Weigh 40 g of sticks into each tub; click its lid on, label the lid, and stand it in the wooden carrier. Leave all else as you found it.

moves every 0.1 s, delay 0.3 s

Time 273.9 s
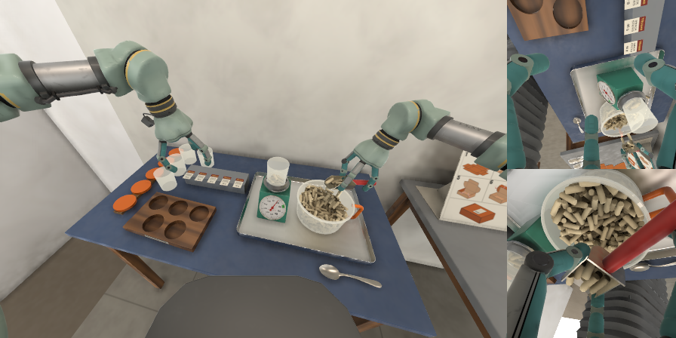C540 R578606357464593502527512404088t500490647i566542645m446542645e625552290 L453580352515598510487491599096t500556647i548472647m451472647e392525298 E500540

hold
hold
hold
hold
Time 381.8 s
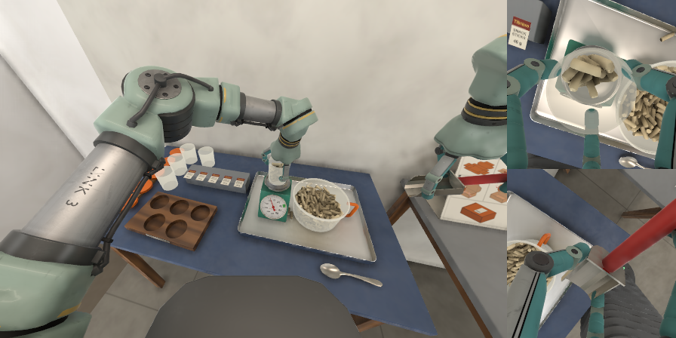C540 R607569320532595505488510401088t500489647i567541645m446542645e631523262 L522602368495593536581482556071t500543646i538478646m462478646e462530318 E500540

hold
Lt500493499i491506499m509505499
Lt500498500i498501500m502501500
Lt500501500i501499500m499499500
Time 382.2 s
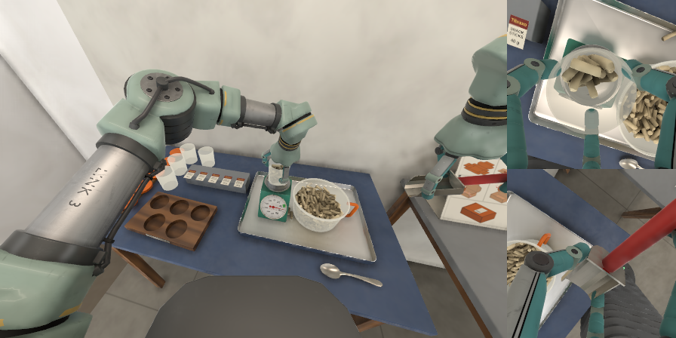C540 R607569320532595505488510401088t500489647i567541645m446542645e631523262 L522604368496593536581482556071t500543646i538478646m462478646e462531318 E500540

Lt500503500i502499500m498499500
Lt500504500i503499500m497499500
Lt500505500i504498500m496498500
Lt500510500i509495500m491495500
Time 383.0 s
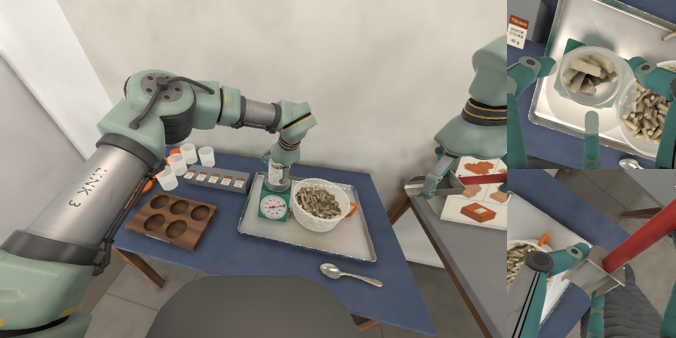C540 R607569320532595505488510401088t500489647i567541645m446542645e631523262 L522604368496593536581482556084t500550647i543475647m457475647e462531318 E500540

L499478499
L499462499
L499451499
L499452498
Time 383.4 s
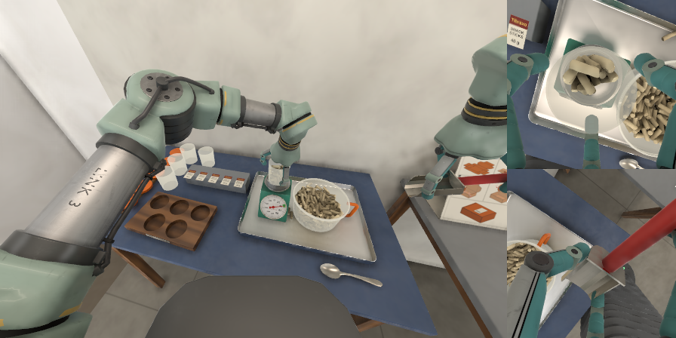C540 R607569320532595505488510401088t500489647i567541645m446542645e631523262 L522604368495593536581482556096t500556647i549472647m451472647e462531318 E500540

L499467498
hold
hold
hold
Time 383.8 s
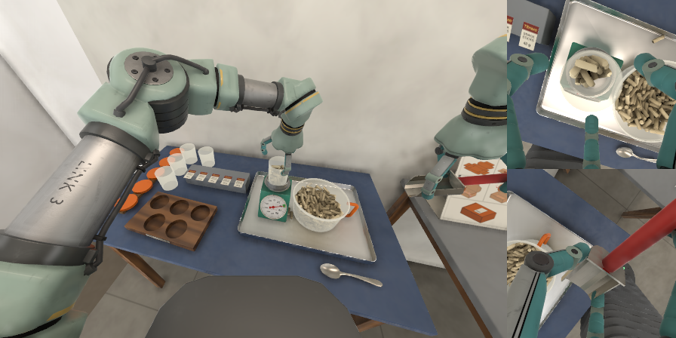C540 R607569320532595505488510401088t500489647i567541645m446542645e631523262 L522590368496593536581482556096t500556647i549472647m451472647e462523315 E500540

hold
R494500502501492499500 L498496499495504500500
R489502507501483499500 L497494500490508499500
R482505513502473498500 L496499502485513499500
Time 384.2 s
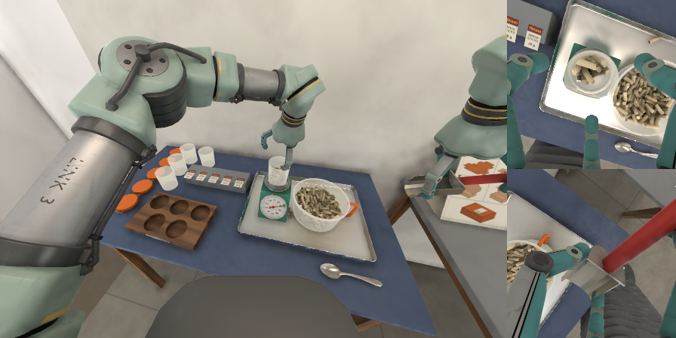C540 R607569320532595505488510401088t500489647i567541645m446542645e631523263 L522586368496593536581482556096t500556647i549472647m451472647e462521314 E500540

R479507517502468498500 L495507502484514499500
R477508518502465498500 L496509501488511499500
R477508519502463498500
R477508518503463498500
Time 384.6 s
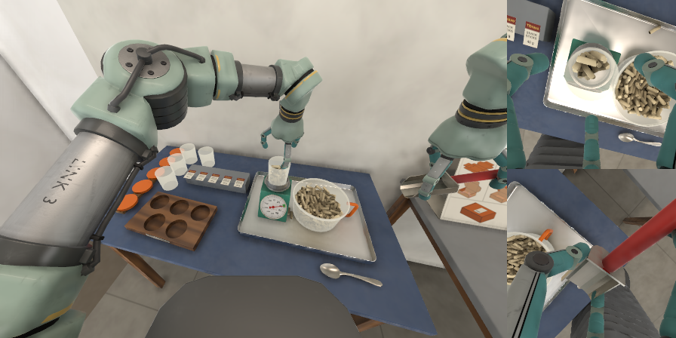C540 R604570323532594511504511401088t500489647i567541645m446542645e631524264 L522585368498596528585487552096t500556647i549472647m451472647e462523315 E500540

R477507518503463498500
R477508518503463498500 L499498498500500500500
R478508519503463498500
R478508519503463498500
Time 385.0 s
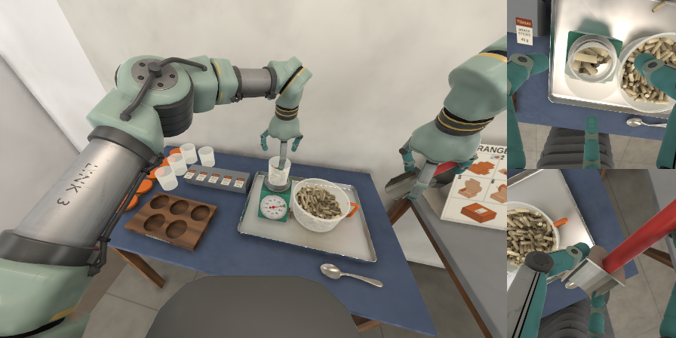C540 R596573330526593526545512411088t500489647i567541645m446542645e631526266 L522588368501598517589491544096t500556647i549472647m451472647e463526316 E500540

R478508519503463498500
R478508519503463498500
R478508519503463498500
R478508519503463497500e498506509
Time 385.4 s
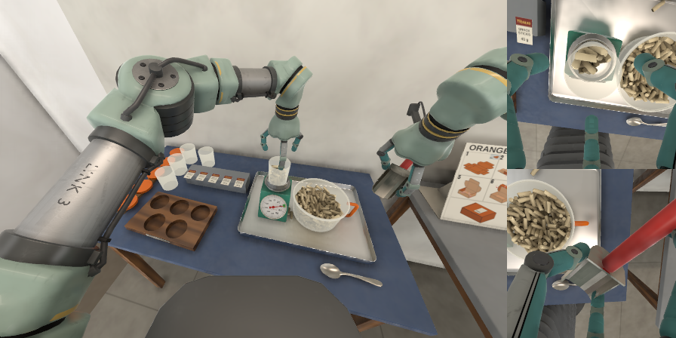C540 R589577337514591538578513439088t500489647i567541645m446542645e632529268 L522588368501599517589491544096t500556647i549472647m451472647e463526316 E500540

R477508520503463497500
R477507520503463498500
R478508520502463498500
R478508520503463498500
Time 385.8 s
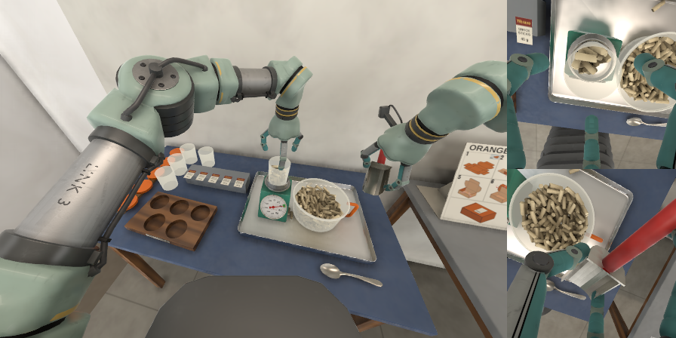C540 R581580344499590543597512479088t500489647i567541645m446542645e632533270 L522588368501599517589491544096t500556647i549472647m451472647e463526316 E500540

R478507520503464498500
R480506518503467498500
R483505515502473498500
R489502509502482499500
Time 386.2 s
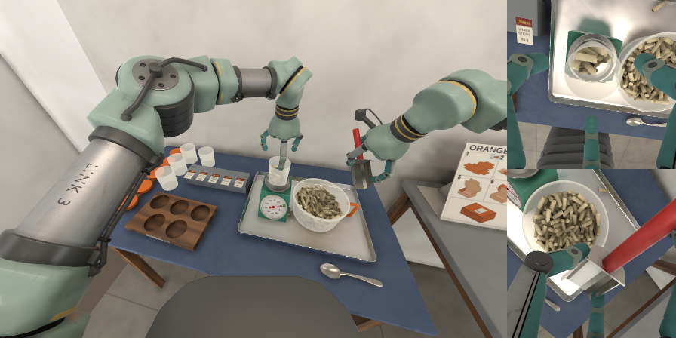C540 R573583351482589542597509522088t500489647i567541645m446542645e631534274 L522588368501598517589491544096t500556647i549472647m451472647e463526316 E500540

hold
hold
hold
hold
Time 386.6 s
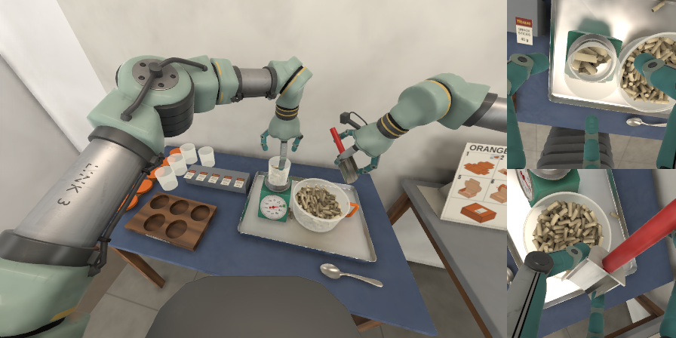C540 R567586357471589536584506553088t500489647i567541645m446542645e628536280 L522588368501599517589491544096t500556647i549472647m451472647e463526316 E500540

hold
R498499499 L498499499
L497499499
L497499499
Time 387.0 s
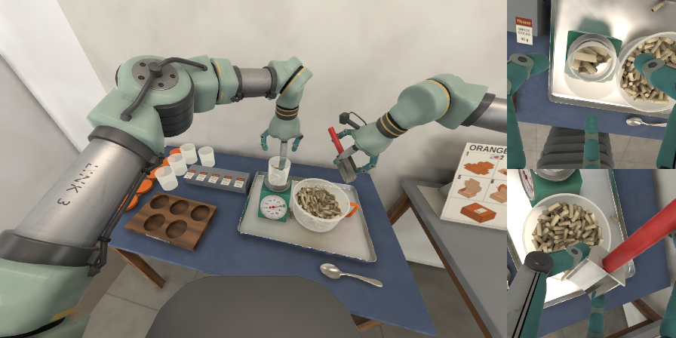C540 R567586357470588536583506555088t500489647i567541645m446542645e628536280 L522588368501598517589491544096t500556647i549472647m451472647e463526316 E500540

hold
hold
hold
L499515498
L500530498
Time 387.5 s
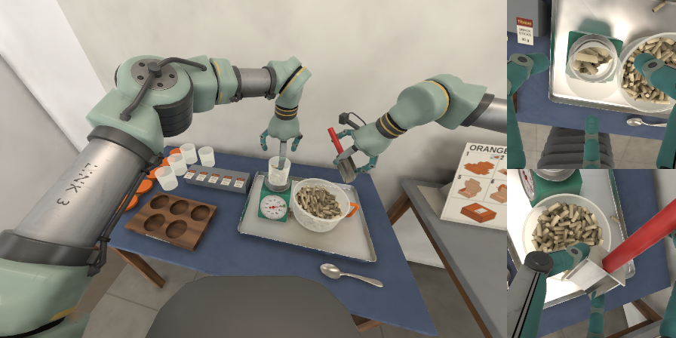C540 R567586357470588536583506555088t500489647i567541645m446542645e628536280 L521588368501599517589491544096t500556647i549472647m451472647e463526316 E500540

L500542498
L499538498
L499525498
L499512498
hold
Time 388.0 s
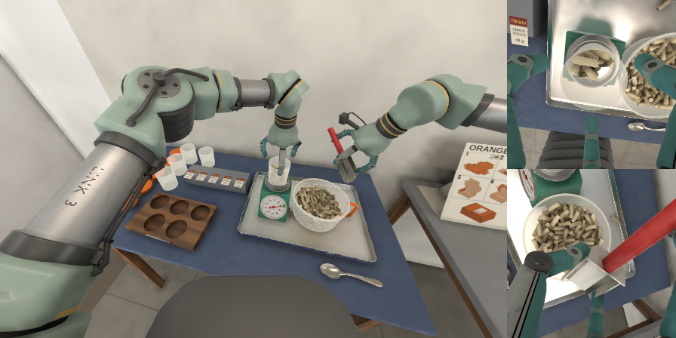C540 R567586357470588536583506555088t500489647i567541645m446542645e628536280 L521596368501599517589491544096t500556647i549472647m451472647e462531318 E500540

hold
hold
hold
hold
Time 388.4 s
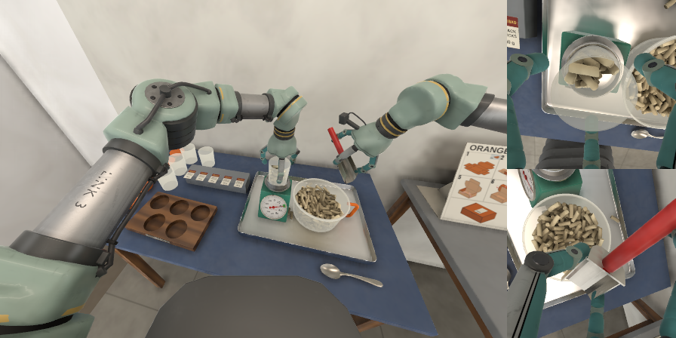C540 R567586357470588536583506555088t500489647i567541645m446542645e628536280 L522603368501599517589491544096t500556647i549472647m451472647e462534319 E500540

L499498498
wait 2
Lt500491500i493504500m507504500
Lt500487500i489506500m510506500
Lt500488500m510506500
Lt500489500i490506500m511506500
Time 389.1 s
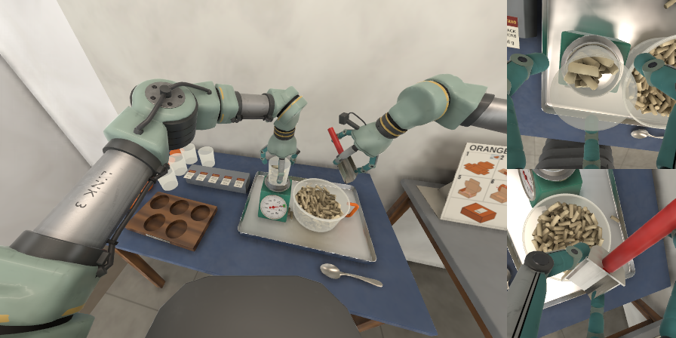C540 R567586357470588536583506555088t500489647i567541645m446542645e628536280 L522603368501599517589491544096t500556647i549472647m451472647e462534319 E500540

Lm507504500
Lt500497499m504502499
Lt500495498i491505498m508505498
hold
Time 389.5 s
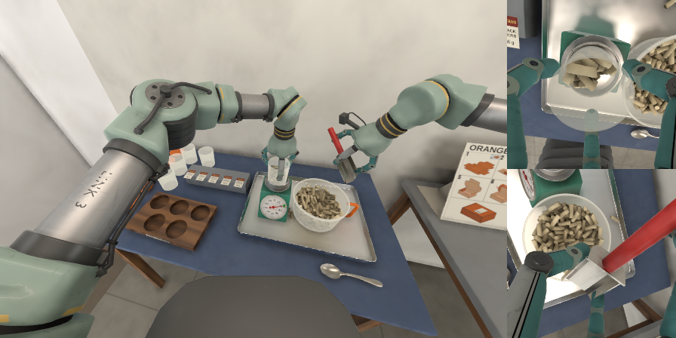C540 R567586357470588536583506555088t500489647i567541645m446542645e628536280 L522603368501599517589491544072t500543647i539478647m461478647e462534319 E500540

L499490498t500494499
L499473498i493504499m507504499
L496455496
L490441491
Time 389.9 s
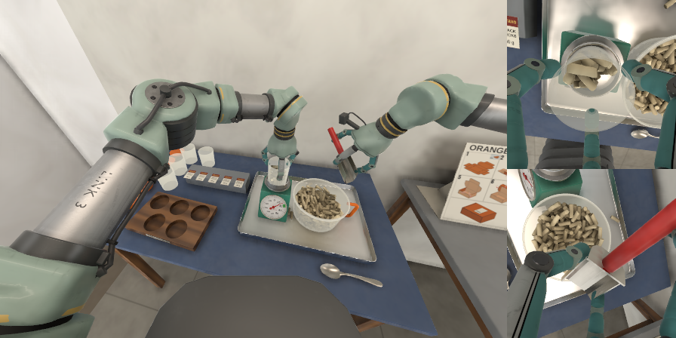C540 R567586357470588536583506555088t500489647i567541645m446542645e628536280 L522603368501599517589491544071t500543646i538478646m462479646e462534319 E500540

L479451481
L466479470
L456510462500500501500
L450530458
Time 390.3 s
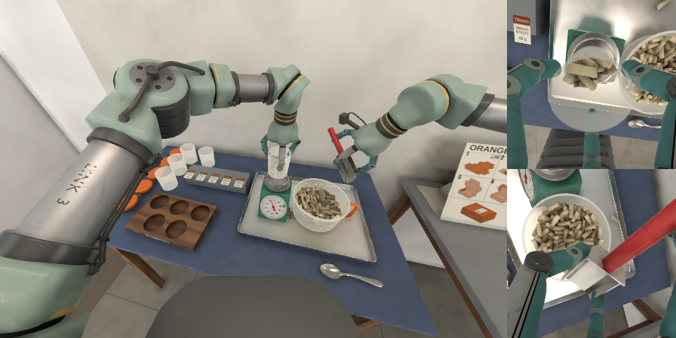C540 R567586357470588536583506555088t500489647i567541645m446542645e628536280 L520589367501598517589491544071t500543646i538478647m462479646e461527317 E500540

L449537457
L449540456
L450541455
L450541455
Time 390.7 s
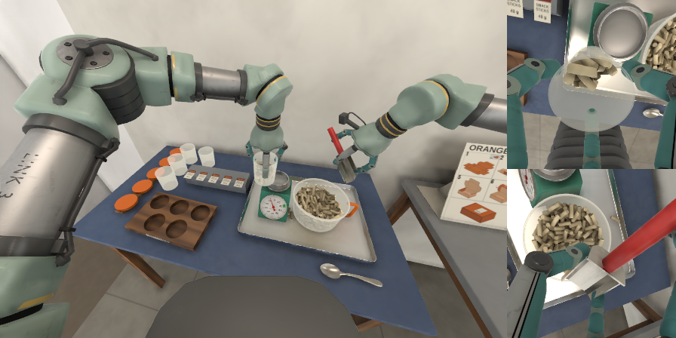C540 R567586357470588536583506555088t500489647i567541645m446542645e628536280 L506591355501598518589491544071t500543646i538478647m462479646e445521316 E500540

L450542455
L450542456
L451542457
L453543460
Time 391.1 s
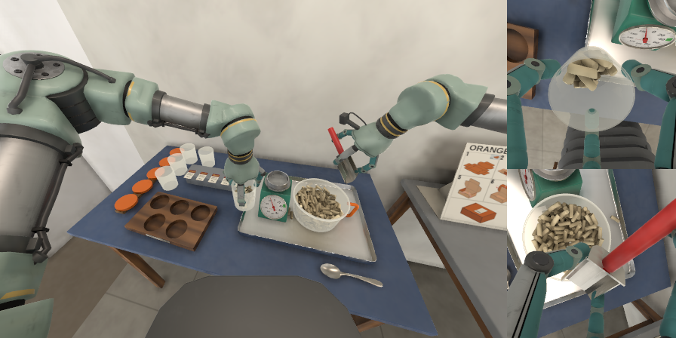C540 R567586357470588536583506555088t500489647i567541645m446542645e628536280 L489605340501598518589491544071t500543646i538478647m462479646e425525315 E500540

L461542466
L474540477i493505499
L487533487
L495524495
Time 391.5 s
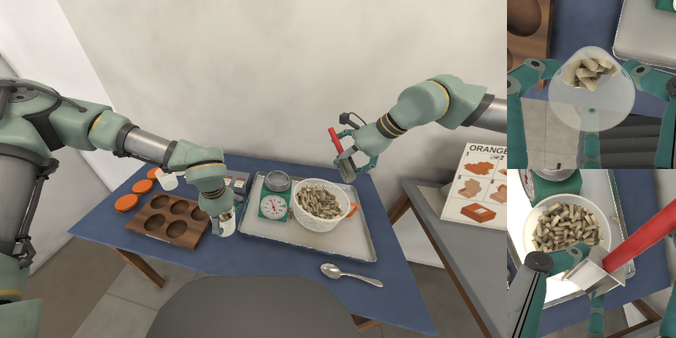C540 R567586357470588536583506555088t500489647i567541645m446542645e628536280 L473620326501598518589491544071t500543646i538478647m462479646e410532313 E500540

L499516498
L499511499
L499508499
L499504499
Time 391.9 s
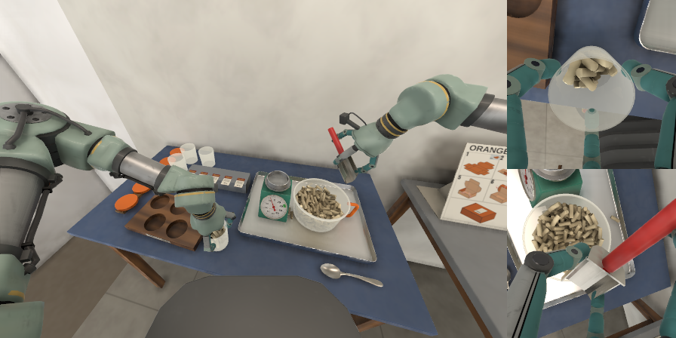C540 R567586357470588536583506555088t500489647i567541645m446542645e628536280 L469631322501598517589492544071t500543646i538478647m462479646e406541313 E500540

hold
hold
hold
hold
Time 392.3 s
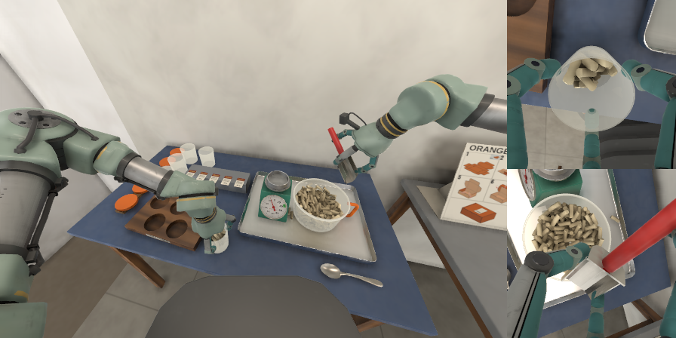C540 R567586357470588536583506555088t500489647i567541645m446542645e628536280 L469634322500598517589492544071t500543646i538478647m462479646e406544314 E500540

hold
L500499499
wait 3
Lt500495500i494504499m506504499
Lt500498500i497502500m503501500
Lt500501500i501500500m499500500
Lt500502500i502499500m498499500
Lt500503500i503498500m497498500
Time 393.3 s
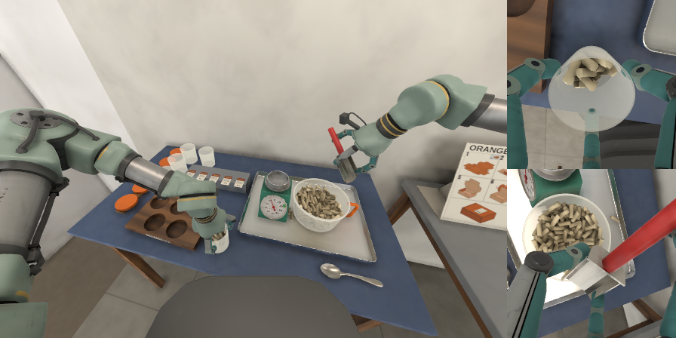C540 R567586357470588536583506555088t500489647i567541645m446542645e628536280 L469634322500598517589492544071t500543647i538478647m462479646e406544314 E500540

Lt500504500i503498500m496498500
Lt500510500i508495500m492495500
Lt500510500i508495500m492495500
hold
hold
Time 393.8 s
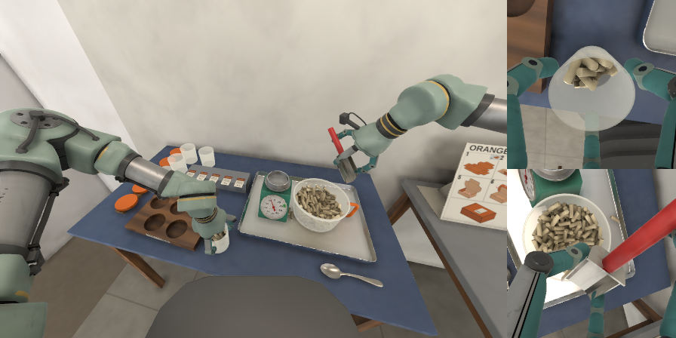C540 R567586357470588536583506555088t500489647i567541645m446542645e628536280 L469634322500598517589492544078t500546647i541477647m459477647e406544314 E500540

L499498499
L499486499
L499469499
L495449501
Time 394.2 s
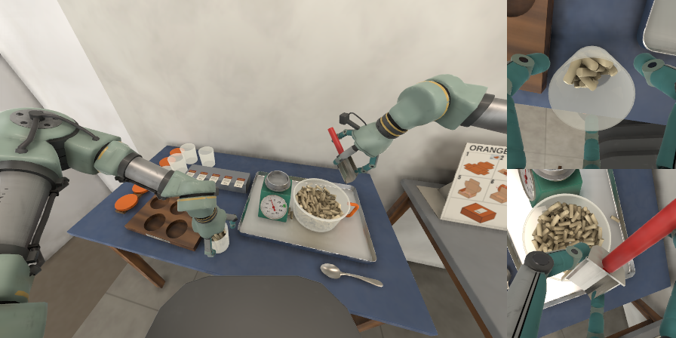C540 R567586357470588536583506555088t500489647i567541645m446542645e628536280 L469634322500598517589492544096t500556647i548472647m452472647e406544314 E500540

L487439503
L469449509499499499500
L450470515497497499500
L435494520496496499500
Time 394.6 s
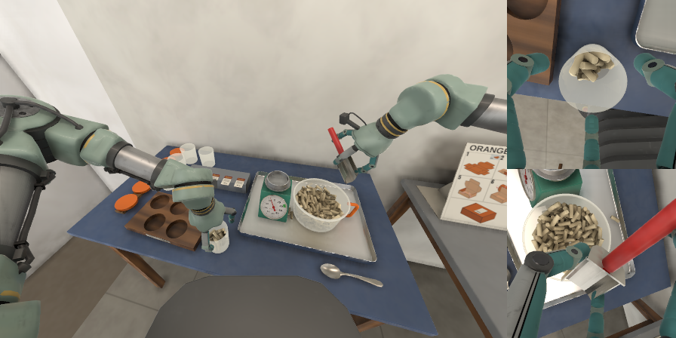C540 R567586357470588536583506555088t500489647i567541645m446542645e628536280 L468624322500598518589492544096t500556647i548472647m451472647e405538312 E500540

L429509522495495500500e452511465
L428517522496496500500
L429519522496496500500
L430519522497496500500e467527473
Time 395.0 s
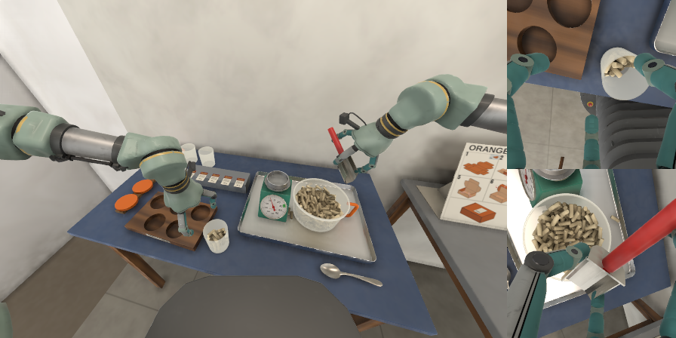C540 R567586357470588536583506555088t500489647i567541645m446542645e628536281 L452614328501599515588492547096t500556647i548472647m451472647e390531301 E500540

L430519522497496501500e473526477
L429518523497496501500e478529481
L429518523497496501500e483524484
L429518522496496500500
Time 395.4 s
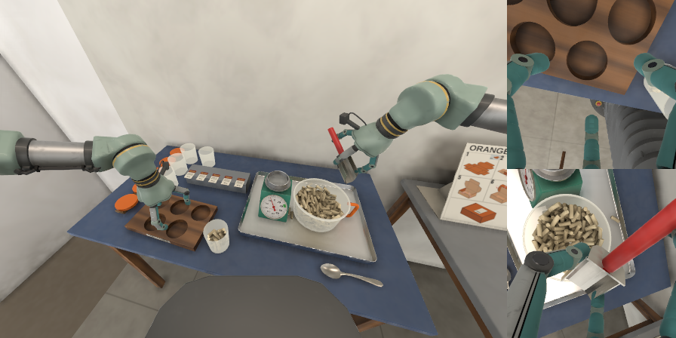C540 R567586357470588536583506555088t500489647i567541645m446542645e628536281 L428621335501600510585494552096t500556647i548472647m451472647e377537289 E500540

L429519522496495500500
L430519522497496500500
L430518522497496500500
L436516520498496501500
